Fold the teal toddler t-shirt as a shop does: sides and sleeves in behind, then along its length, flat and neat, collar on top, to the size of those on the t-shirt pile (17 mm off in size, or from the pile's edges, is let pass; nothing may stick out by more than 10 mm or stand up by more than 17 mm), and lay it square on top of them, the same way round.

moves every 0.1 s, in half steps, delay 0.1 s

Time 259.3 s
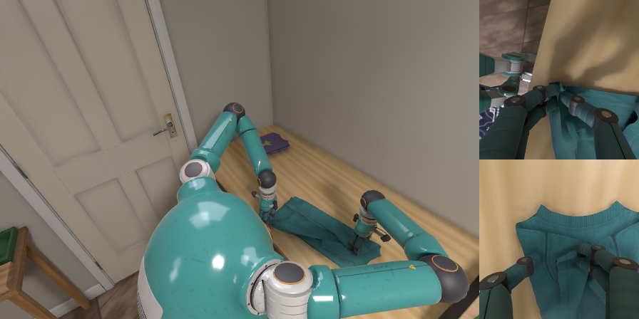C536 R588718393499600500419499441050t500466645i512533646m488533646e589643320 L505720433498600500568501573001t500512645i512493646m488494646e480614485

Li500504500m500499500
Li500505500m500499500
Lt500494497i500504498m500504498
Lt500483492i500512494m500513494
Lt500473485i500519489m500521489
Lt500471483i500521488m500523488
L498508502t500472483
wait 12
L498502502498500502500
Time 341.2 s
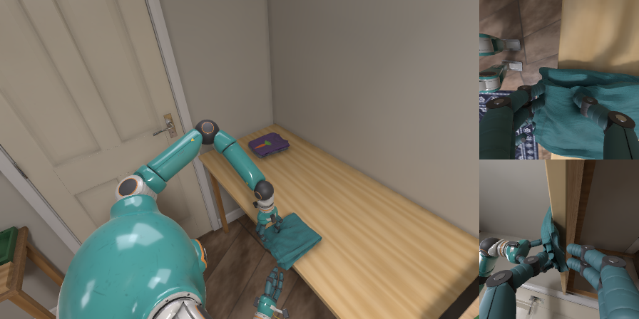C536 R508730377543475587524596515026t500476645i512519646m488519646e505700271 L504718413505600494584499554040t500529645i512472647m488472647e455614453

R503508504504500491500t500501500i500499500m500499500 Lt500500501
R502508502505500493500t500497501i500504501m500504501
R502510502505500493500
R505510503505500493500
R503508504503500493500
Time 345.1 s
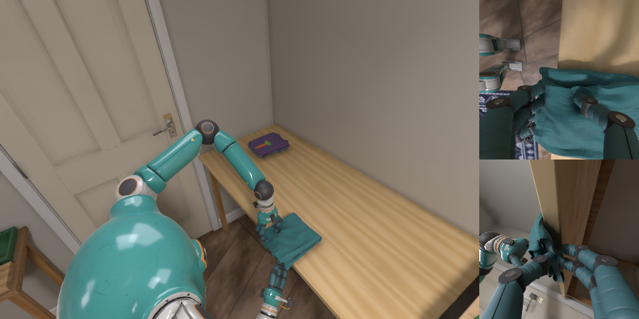C536 R512732386539463584536591523004t500488645i512511646m488508647e504705282 L504718413505600494584499554040t500529645i512472647m488472647e455614453

Rt500504500i500496500m500495500
Rt500504500i500496500m500495500
Rt500504500i500495500
Rt500505500i500495500m500496499
Rt500504500i500494500
Rt500502499i500496499
Rt500511495i500491496m500490496
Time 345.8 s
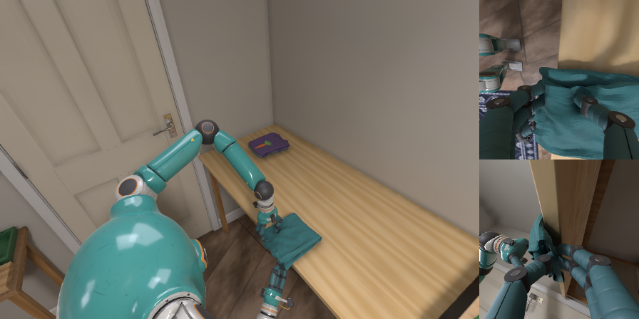C536 R512732386539463584536591523000t500491647i512506648m488504648e504705283 L504718413505600494584499554040t500529645i512472647m488472647e455614453

Rt500519490i500486492m500484492
Rt500525486i500481490m500480489
hold
Rm500481490
Rt500523487
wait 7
L498492500
L500482500
L502474500t500500501
L506470499
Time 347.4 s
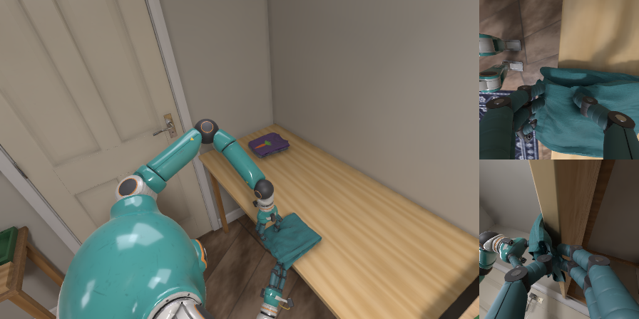C536 R512732386539463584536591523000t500493646i512505647m488502647e504705282 L504716413504600494584500554040t500529646i512472647m488472647e454612453

L513472495t500501500
L523478491
L536484485
L545490479
L548496474
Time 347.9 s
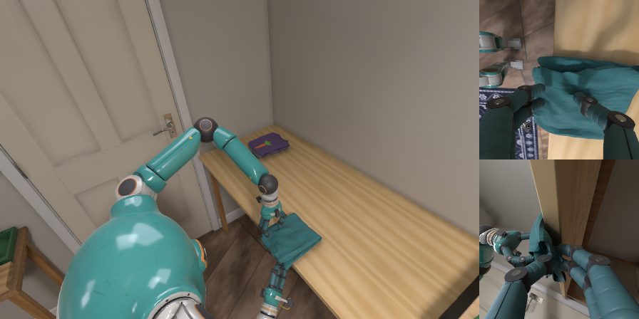C536 R512731386539463584536591523000t500493646i512505647m488502647e504705282 L511709410504600494584500554040t500530646i512472647m488472647e457612449

L548502474
L546508477
L542512477
L530516484
L517518491
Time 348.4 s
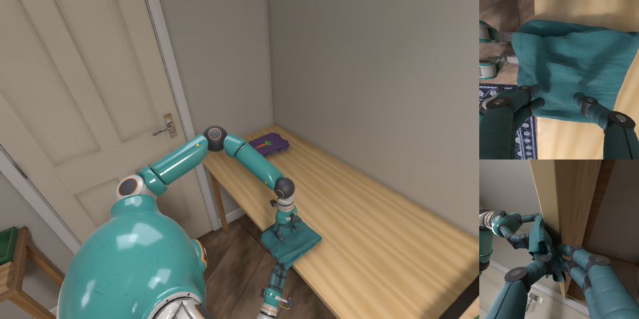C536 R512732386539463584536591523000t500493646i512505647m488502647e504705282 L522711404503600494584500554040t500530646i512472647m488472647e464617443

L507520497
L502520500
L500514500
hold
hold
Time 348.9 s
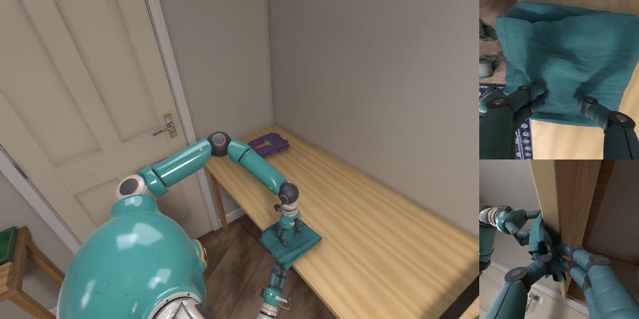C536 R512732386539463584536591523000t500493646i512505647m488502647e504705283 L525715403504600494584500554040t500530646i512472647m488472647e466621441

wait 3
L500504500
L500508500
L500510500
L500508500
L500510500t500499500i500500499
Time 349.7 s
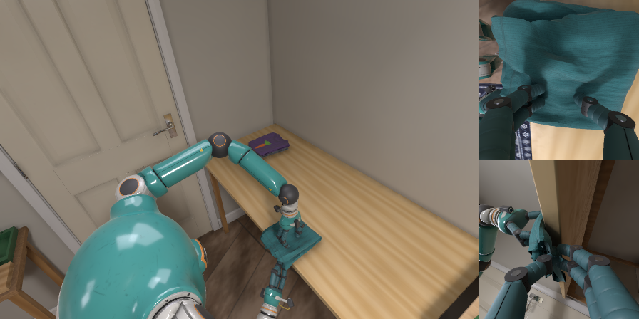C536 R512732386539463584536591523000t500493646i512505647m488502647e504705283 L524717403504600494584500554040t500530646i512472647m488472647e466621440

L500510500
hold
L500506502
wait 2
L500502500i500500501m500501500
L500502502
L503502504t500499499
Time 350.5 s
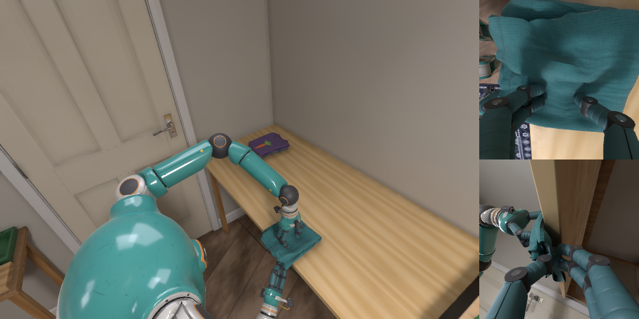C536 R512732386539463584536591523000t500493646i512505647m488502647e504705283 L524717403504600494584500554040t500529646i512472646m488472647e466622440

L505502503
L507502503m500501499
L507502505
L507502505
L507502505t500501501
